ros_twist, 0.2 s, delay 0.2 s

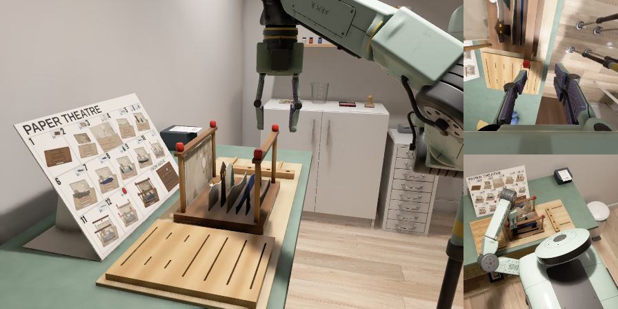R 564 122 1079, 0 0 -100, -99 -17 0, 51. Base. Camera 466 799 1229, 26 -92 -31, -96 -27 0

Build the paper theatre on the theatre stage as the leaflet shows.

twist: {linear: {x: -0.113, y: -0.027, z: -0.008}, angular: {x: 0.00, y: 0.00, z: 0.00}}
gripper: {position: 0.051}
cmd_vel: {linear: {x: 0.000, y: 0.000}, angular: {z: 0.00}}
